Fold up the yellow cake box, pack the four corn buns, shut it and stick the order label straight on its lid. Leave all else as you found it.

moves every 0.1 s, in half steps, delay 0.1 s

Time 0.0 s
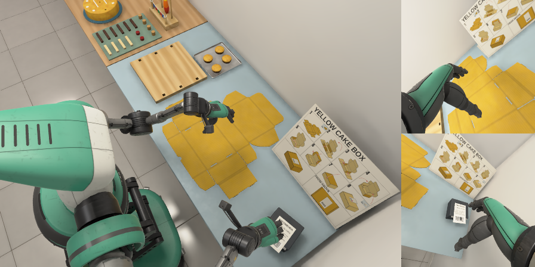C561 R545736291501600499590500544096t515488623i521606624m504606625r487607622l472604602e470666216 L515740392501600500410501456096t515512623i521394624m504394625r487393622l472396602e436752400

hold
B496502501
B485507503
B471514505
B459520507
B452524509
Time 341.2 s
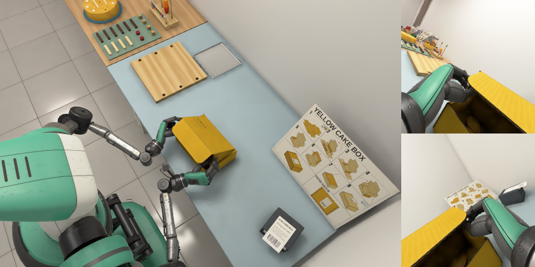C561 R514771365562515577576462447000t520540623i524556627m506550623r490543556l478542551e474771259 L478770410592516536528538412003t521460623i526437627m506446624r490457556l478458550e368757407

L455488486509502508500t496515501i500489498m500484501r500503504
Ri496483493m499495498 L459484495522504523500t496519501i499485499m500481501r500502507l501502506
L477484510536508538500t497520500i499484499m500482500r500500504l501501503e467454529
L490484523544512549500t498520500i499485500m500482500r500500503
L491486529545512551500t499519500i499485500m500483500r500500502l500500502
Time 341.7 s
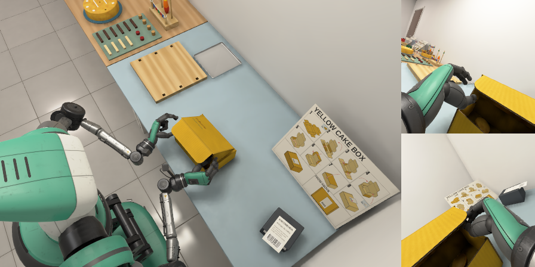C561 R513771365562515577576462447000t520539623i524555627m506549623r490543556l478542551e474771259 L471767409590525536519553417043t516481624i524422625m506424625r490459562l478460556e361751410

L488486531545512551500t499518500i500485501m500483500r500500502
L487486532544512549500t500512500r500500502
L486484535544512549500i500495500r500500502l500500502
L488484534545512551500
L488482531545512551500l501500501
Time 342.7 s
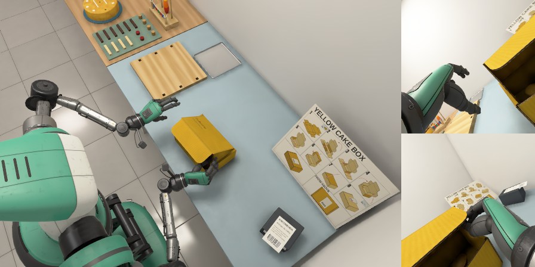C561 R513771365562515577576462447000t520539623i524555627m506549623r490543556l478542551e474771259 L464760423558560555440577479089t515505624i524402625m506402625r490459566l479460559e344725417

L538440501484522542500
L550434493475522536500e538474514
Rt498523489i496482492m500498499 L556436485469518535500e560480520
L557450473464512539500
L553470453459504543500
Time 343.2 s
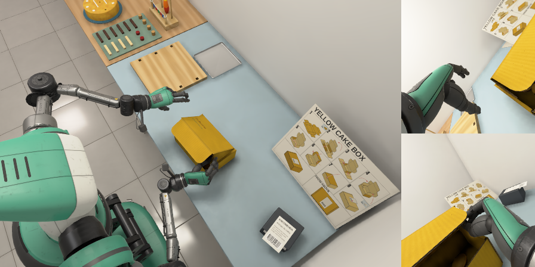C561 R513771365562516577576462447000t520539623i525555626m506549623r490543556l478542551e474771260 L474747423541583539415550485089t515505624i524402625m506402625r490459566l479460559e350718420

Rt497523490m500494497 L550488433459490545500
L547502420461478549500
L548512410463470550500e657488483
Rt496524489m499497498 L550516406465470546500e649486469
L550522406471474539500e627490460
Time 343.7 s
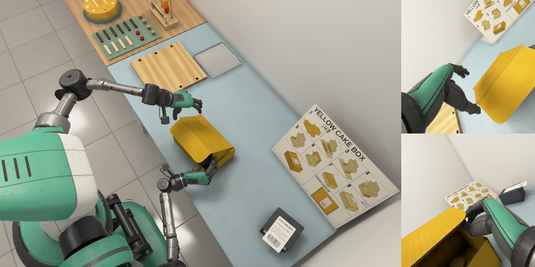C561 R513771365562516577576462447000t523538624i528553626m507546622r490543556l478542551e473771260 L485745406503600507406506465089t515505624i524402625m506402625r490459566l479460559e382717422

L550530410480482527500
L552538416491490514500
L552542426
L534530455500500500500
L512512483
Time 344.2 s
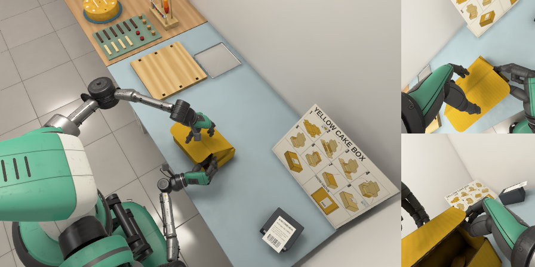C561 R513771365562516577576462447000t523538624i528553626m506546622r490543556l478542551e473771260 L498753384482598491414480454089t515505624i524402625m506402625r490459566l479460559e408717411

Ri491483492m500498499 L500500500
hold
Rt497523490 Li500501500m500501500
R499500498t498511496i496492497m500499499 L498504501502498499500t500495500i500505500m500505500
R498498497t500499500i501500500m500499500 L494510499500494497500i500505500
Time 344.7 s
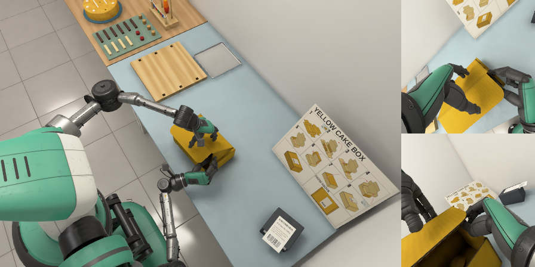C561 R513771365562516577576462447000t522538624i527554626m506546622r490543556l478542551e473771260 L499754381482598491414480454088t515505624i524402625m506402625r490459566l479460559e410718410

R494498495t500499500i501501500m500501500 L492516499500492497500t500496500i500504500m500504500
R492498493t500499500i501502500m500502500 L489518498502492496500t500496500i500503500m500503500
R495498494t499499500i500502500m500503500 L490516500504494495500t500486501i500507501m500507500r500500498l500500498
R495498494t499497499i500503499m500504500 L494512499504496492500t500497500i500502500m500502500r500501500l500501500
R488494481t496491500i500511500m500513502r500498503l500500502 L497508500506498491500t500502500i500499500m500498500r500500501
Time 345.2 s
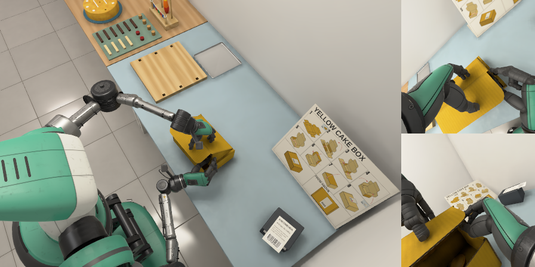C561 R512771364561516577576462447002t523535624i528556626m506548622r490543556l478542551e473771258 L498758381486599491416484449073t515497625i524409625m506409625r490459566l479460559e408720411

R477490460t493484500i499514500m500519503r500498506l501498505 L497508500507500490500t500506499r500500501
R481490452490494493500t494483501i498516500m500522503r500498506l500498503 L500506500507500490500i500498500l500500501
R496492458471488484500t495484500i498512500m500517502r500500503l501498505e529472439 L499504498506500488500t499503499
R510496470456482475500t498494500i497508500r500500502l500500503e542456436 L499504498504500492500e492498506
R516496475450480473500t499500500m500505500r500500502
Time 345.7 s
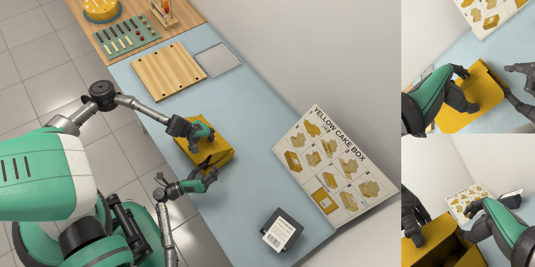C561 R509769356559520578576454454043t516515625i526574626m506573625r490540562l478540555e475769248 L498759381495600497415494447078t515500624i524407625m506407625r490460566l479461560e405721413

R515498476449478471500t500503500r500500502l500500502 Lt500499500
R513498478449478471500r500500502 Lt500498501
R513498480449478471500r500500502
R514496482447478472500r500500502 Lt500498501
R516498485447478472500e527436455 Lt500498500
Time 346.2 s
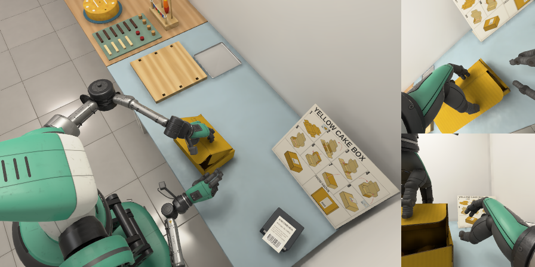C561 R513769350553541575566425495047t515516624i524578626m506578625r490540565l478540559e484756234 L498760381496600497415496448078t515500624i524407625m506407625r490460566l478461560e405721413

R516498488449478471500e524438462 Lm500501500
R516498491449478471500e520442470 Lt500493500i499503500m500504500r500500499l500500499
R516498495449478471500 Lt500492501r500500497l501500498
R517498500449478471500 Lt500492501i500505500m500504500l501500497
R518500501447478472500 Lt500493500i500505500m500504500r500500497
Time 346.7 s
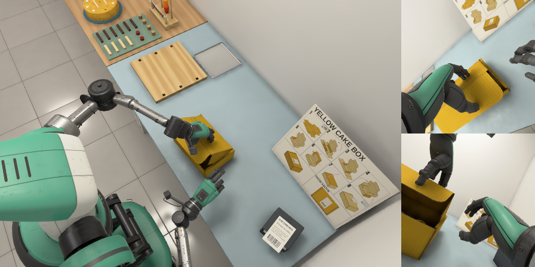C561 R517769347552559561542419542047t515516624i524578626m506578625r490540566l478540559e489742225 L498760381496600497415496448073t515497624i523408625m506410625r490460565l479461559e405721413

R530502510452474486500 Lt500497500i500503500m500503500r500500497l501500497
R550502523462472509500 Lt500499500m500502500l500499498
R565502531469470525500 Li500501500m500501500r500499498
R559498529476474528500 Lt500501500r500499500l500499500
R544496522482480523500 Lt500501500m501500500r500500501l500500501
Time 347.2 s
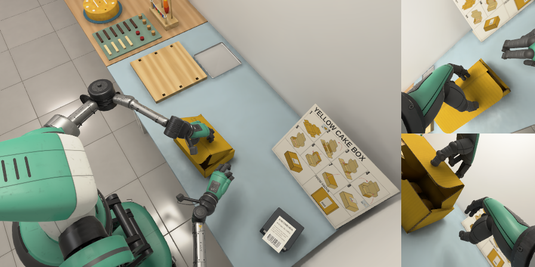C561 R526771350542577547525440576047t515516624i524578626m506578625r490540566l478540559e495730227 L498760381497600498415496447069t515495625i524411625m506411625r490460561l479460555e405721413

R528500517486484518500 Li501500500r500500502l500500502
R525502514486488515500 Lt500501500r500500502
R522504513486488515500 Lr500500502l500500502
R521504514488488514500 Lm499500500
R518508517488486517500
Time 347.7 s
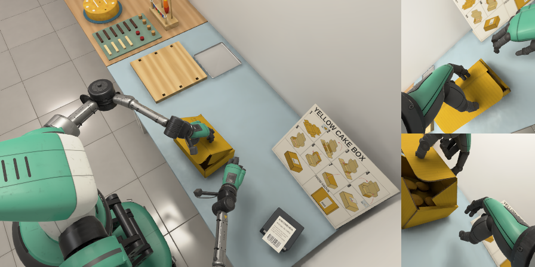C561 R533771355522588542522454586047t515516624i524578626m506578625r490540566l478540559e502715236 L498760381497600498415496447071t515496625i524410625m507411625r490459563l478460557e405721413

R532508519486488515500 Li499500500r500500501
R555508537487492512500e496384645
R556518565487494510500e493454648 Le500500500
R528538599490494507500e496528632 Ll501500501
R502556606e496564605
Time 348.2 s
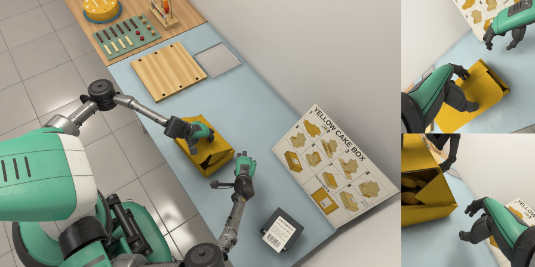C561 R541773365508593536517464592047t515516624i524578626m506578625r490540566l478540559e502691265 L498760381497600498415496448071t515496625i523410625m506411625r490459565l478460558e405721413

R477572587e499580568 Lm501500500
R465574553e501574534 L500500500
R466556521
R473528500
R479510488
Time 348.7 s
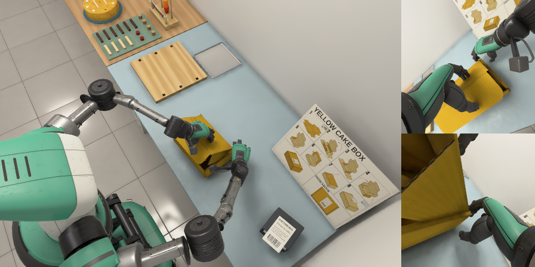C561 R538788383506594533517466593047t515516624i524578626m506578625r490540566l478540559e501706281 L498760381496600497415496448072t515497625i523410625m507411625r490459565l479460559e405720413

R485502486
R488502491
Ri500499500 Lt501500500i500498500m500497500r500500501l500501501
Ri500499499 Lt501500500
Ri500498499
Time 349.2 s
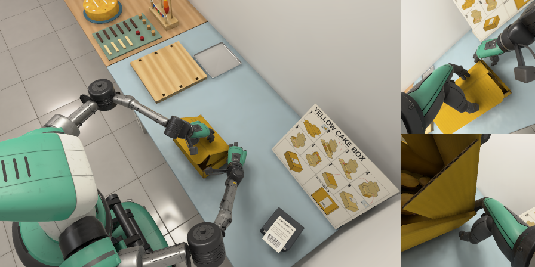C561 R535789380506594533517466592048t515516624i524579626m506578625r490540566l478540559e503707277 L498760381496600497415496448074t514499624i523410625m507410625r490459565l479461559e405720413

hold
R499500498
R500498500
Lt502498500
R498500501 L501500502
R497502500i501500501 L500500503502500499500
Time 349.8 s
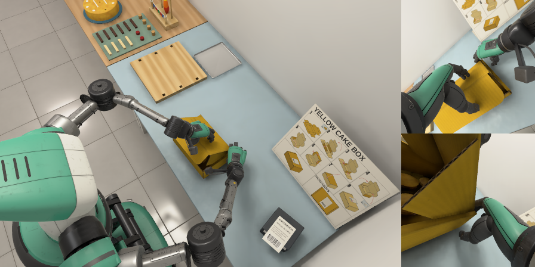C561 R534789381506594533517466592047t515516624i523577625m506578625r490540566l478540559e503707277 L498760381496600497415496448077t515500624i523408625m507408625r490460566l479461560e405720413

hold
Lt501497501
hold
Ri500498500 Lt500496501
hold
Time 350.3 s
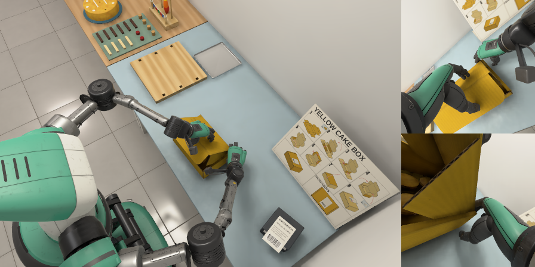C561 R534789381506594533517466592048t515516624i524579626m506578625r490540566l478540559e503707277 L498760382497600498415496448077t516500624i523408625m507408625r490460566l479461560e405720413

Ri500497500
Lt499499500i500503500m500502500
L499500498504500492500t499500500i500509500m500508500
L497502500508502484500i500507500
Ri501498499 L494504499512502479500t500492501i500502501m500502500l500500499
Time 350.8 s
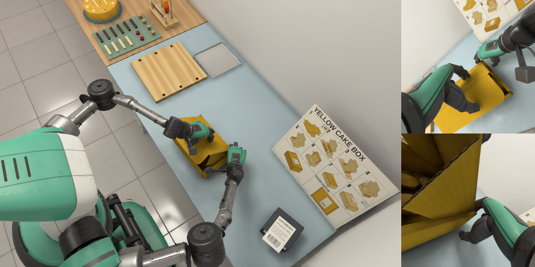C561 R534789381506594533517466592047t515516624i523578626m506578625r490540566l478540559e503707277 L498760382500600500415500448072t515500624i523414625m507413625r490460566l479461560e404721413

Ri501498499 L494506499513502478500r500500498l500499498
L496506498513502478500t500490500i500502500m499500500
L497506500512502479500
L496506501512502479500m500502500r500500499l500500499
L496506501513502478500t500493500i500503500m500503500
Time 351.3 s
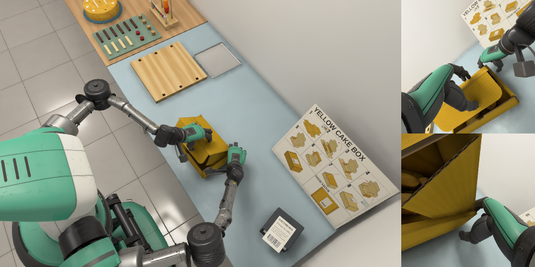C561 R534789380506594533517466592047t515516624i524577625m506578625r490540566l478540559e503707277 L497761382518598510416520450062t515493625i523417625m506414625r490460564l479460558e399723415

L496506498513502478500t500493500i500503500m500504500
Ri500499501 L496506498512502479500t500493500i500504500m500504500
Ri500500501 L497506500508502487500t500494500i500504500m500504500
Lt500494499i500504499m500504499
Lt500494499i500504499m500504499
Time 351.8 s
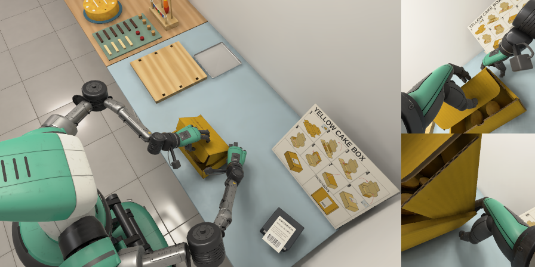C561 R534789380506594533517466592047t515516624i524578626m506578625r490540566l478540559e503707277 L497761382532593518419537454051t516487625i523422625m506420625r490460563l478461557e395726416

Lt499500500i500498500m500499500r500500502l500500502
L501500502500500497500m500498501
Li501497501
Ri500498500 Lr500500501l501500501
Ri500498499
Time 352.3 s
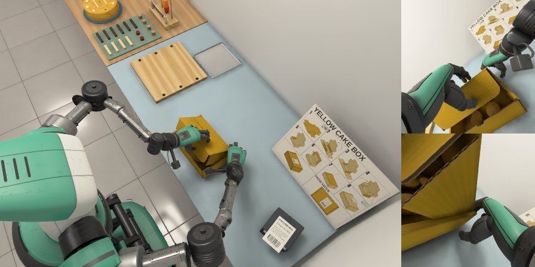C561 R534789380506594533517466592047t515516624i524578626m506578625r490540566l478540559e503707277 L497761382533592518420538454052t515487624i524420626m506420625r490460565l478461559e395727417

L497508500503500498500
L492516496508500491500t499498500e496506501
L488526494512500483500e492514499
L488528491514500479500i499501500
L488530491514500479500
L488532491514500479500r499500501
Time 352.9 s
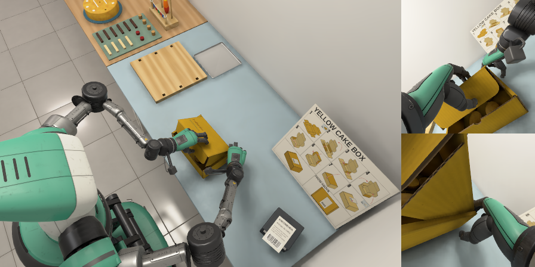C561 R534789380506594533517466592047t515516624i524577625m506578625r490540566l478540559e503707277 L495765381541588525423548457052t515487624i524420626m506420625r490460566l479461559e393729416

Ri500499501 L490532493514500479500t500498500
L491534494514500479500i500501499
L494528495512500483500
Ri501499500 Lt500497500
hold
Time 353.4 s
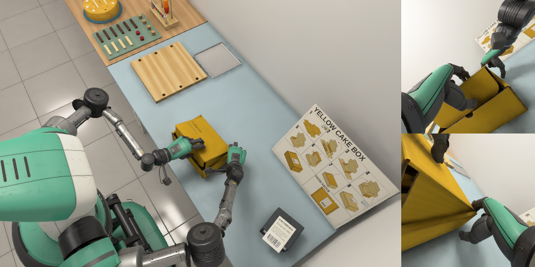C561 R534789380506594533517466592047t515516624i523578626m506578625r490540566l478540559e503707277 L493771379554576535433565464052t515487624i523420625m506420625r490460566l479461560e392736415

L501502502
Li501501500
R499500498502500499500 Lt500501500i501498501m500498500
R502494493513504498500 L501500502493500508500t500504500i501494501m500495500r501501500
R508486481526512495500 L498498501488500517500t500505500i500494500
R520466453537518493500 L497496500484500522500t500505500i499497500e500478510
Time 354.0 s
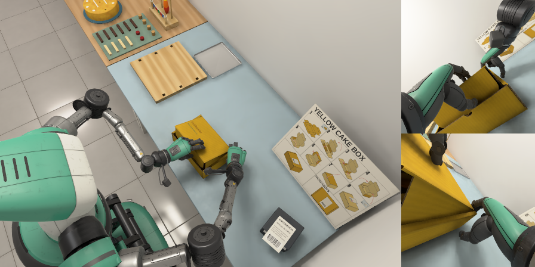C561 R534789380507593536518464591047t515516624i524578626m506578625r490540566l478540559e503710274 L493772379554577535432564464055t515488624i524417626m506418625r490460566l479461560e392737414

R531442422540520490500 L495496496482502523500
R529436399535522487500i500499499 L492496496482502523500r500499500
R516448391526524485500 L490496497484500525500t501500500
R503464390518526484500 L490498497484500525500
R502470392515526484500i499501501e422562396 L492502496485500526500t500499500i500503500
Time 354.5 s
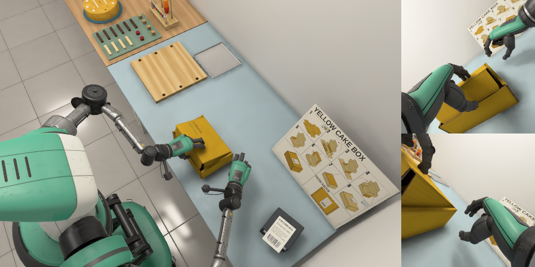C561 R539778362522580556528439575047t515516624i524577625m506578625r490540566l478540559e498737239 L491772378538590522422544456065t515493624i524412626m506413625r491460566l479461560e392732416

R500472393514526485500e419548408 L491506494486500525500
R500472393514524485500 L492506493486500525500m500503500
R500476393514526485500 L491508492486500525500i500503500
R500474390514526485500 L491508492486500525500i500503499
R498474387514528485500 L487514490486500525500m501504499e514490499
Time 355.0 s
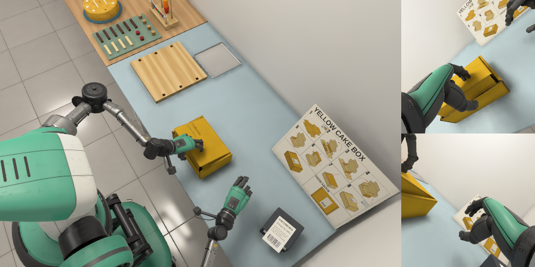C561 R540770336544569558533428561047t515516624i523578626m506578625r490540566l478540559e477749216 L488773376518598510415521452063t515492624i524414626m506413625r491460566l479461560e394729416

R510488386514522485500 L490518493490500523500i500500499
R526512388516512488500 L491520494490500517500i500498501
R539530389518506491500 L500516500494500509500i500498501m500503500
R542538389520502493500 L505516504
R539540391520502493500 L508510507m499500501
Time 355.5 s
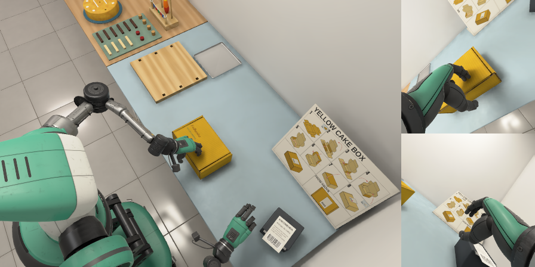C561 R544769309558555559532417546047t515516624i523578626m506578625r490540566l478540559e449762210 L486777374502600501413503451061t515492624i524415625m507416625r491460566l479461560e396728416

R538538394520500493500 Lm499498501
R540538396520500493500 Li500498500
R541538395520500493500e500524537 Lm500497500
R530528420515502494500e507516530 Li500498500
R514514462e506508515 Li500499500m500497500
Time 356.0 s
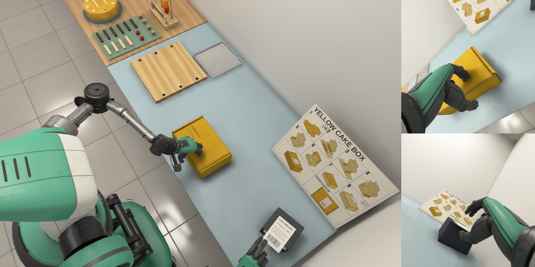C561 R554777282561541568526409531047t515516624i523578626m506578625r490540566l478540559e440771218 L487778375502600501413502451061t515492624i524415626m506416625r491460566l479461560e396729415

R504502492 L500502500
hold
Li500501500
R508504501t500504500i500496500m500496500 L503496498t500497500i500503500m500503501
R528510514t500505500i500494500m500495500 L503478498500504503500t500495500i500504500m500505501
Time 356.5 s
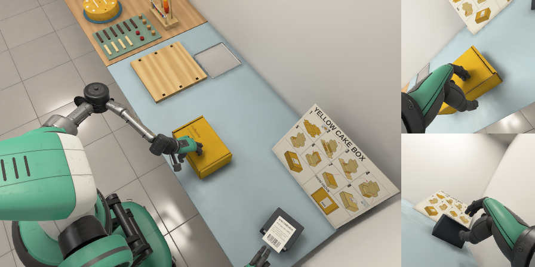C561 R555779278563537569525407528047t515516624i523578626m506578625r490540566l478540559e441773220 L486778375502600501413502451063t515492624i523414626m506414625r491460566l479461560e396729415

R546516528501498502500t500505500i500494500m500495500 L501458502500510503500i500504500m500505500
R548514531t500504500i500493500m500495500 L499452516500530503500i500501500m500501500
R539510526t500504500i500493500m500495500 L497458532500550503500t500493500i500504500m500503499r499500498l500500499
R502502499t500504500i500493500m500495500 L501506494500492500500t500499500i500501500m500501500r499500500l500501500
Rt500505500i500493500m500495500 L503520478t500494499i500504499m500504499r500500499l500500499
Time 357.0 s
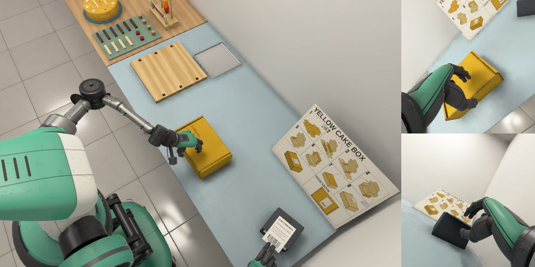C561 R561781282562537569525407527032t515522625i523568626m506570625r490540566l478540559e447773224 L486770378500600501405500468052t515486624i523418626m506419625r490460566l479461559e392724418

Rt500505500i500493500m500495500 Lt501490498i500506499m500506499r500500497l500500497
Rt500505500i500493500m500495500 Lt501488498i500507499m500506499l501500497
Rt500505500i500493499m500495500 Lr500500497l501500497
Rt499505500i500493499m500495500 Lt499510502i500496501m500496501r500500502l500500502
Rt499505500i500494500m500495500 Lt499514502i500493501m500493501r500499503
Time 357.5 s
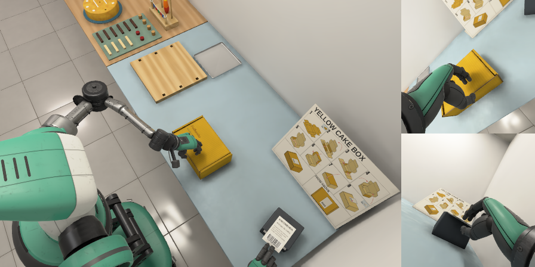C561 R561781282562537569525407528016t516529625i523557626m506562626r490540566l478540559e447773224 L486773376501600500410501456032t516473622i523427624m506426624r490460562l479461556e396727416

Rt500505500i500496500m500495500 Lm500494501
Rt500506500m500495500 Lr500500502l500500502
R502500499500502500500t500500499i500506500m500502500 L499498506500504500500
R500500503496514495500t500493500i500514501m500509500 L491490542501524502500
R497500510494526492500t500490500i500515501m500511500 L483480580500546503500
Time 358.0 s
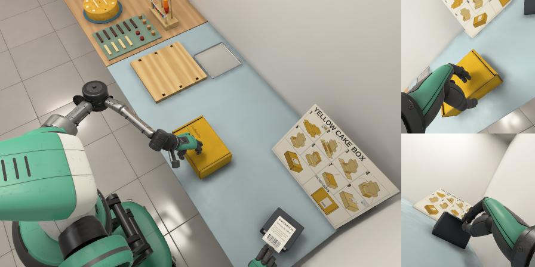C561 R561781282562537569525407527003t515536625i523552625m506556626r490540566l478540559e447773224 L486773376501600501410501457052t515487625i523420625m506420625r490460566l478461560e395727416

R495498516490532490500t500493500i500510499 L476472608500558503500e407464532
R499496518490532490500i500504499 L475470614498560504500e415466523
R505498514494522492500 L477470610498560504500e435472513
R511500512498512497500 L480470607498560504500
R518502511 L478472608500562503500
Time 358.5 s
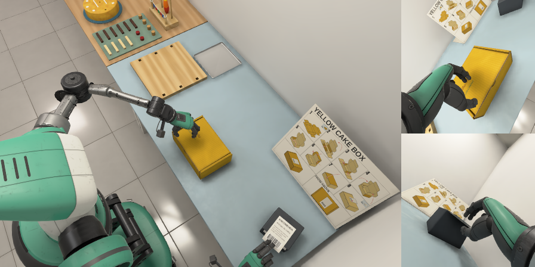C561 R562781284578536551525407528024t515527624i523567625m506567626r490540566l478540559e439779233 L481767399498600501400498501052t515487625i523420625m506420625r490460566l478461560e376720422

R520500513 L478474601500558503500
R513500508 L485482566498538501500
L495492524500518500500
R500500500
L500498497
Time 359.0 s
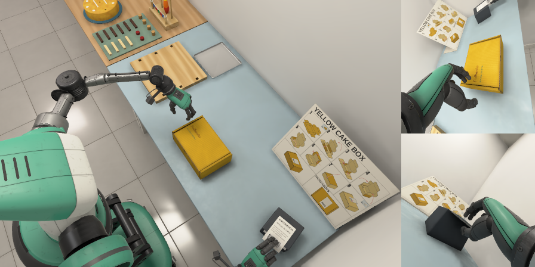C561 R565782286579536549525407528025t515527624i523567625m506567626r490540566l478540559e441779236 L477762419497600501407497538052t515487625i523420625m506420625r490460566l478461560e374719422

hold
Rt500505500i500496500m500494500
hold
Ri500495500m500494499
Rt500504500i500495500m500494499
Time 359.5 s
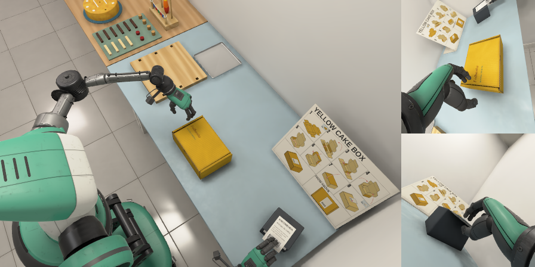C561 R565782286579536549525407528018t515530624i523564625m506562626r490540566l478540559e441779236 L477762418497600502408497538052t515487625i523420625m506420625r490460566l478461560e374719422

Ri500495500m500495500
Rt500504500i500495500m500496500
Rt500504500i500495500m500495500
Rt500504500i500495500m500495500
Rt500504500i500499500m500495500
